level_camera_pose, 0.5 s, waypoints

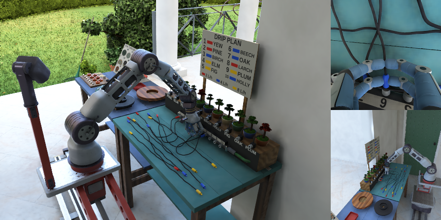R 182 891 1406, 20 97 -16, -56 25 79, 0, tips 19 -8 131, 18 5 132, -18 10 130, -18 -11 130. Base. Camera 915, 0 46 89, 100 0 0
R546723602520597484444525579000t500500500i500500500m500500500r500500500 B500500500

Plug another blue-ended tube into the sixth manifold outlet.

R546722602520597484445525580019t500490499i500512499m500506500r500493501
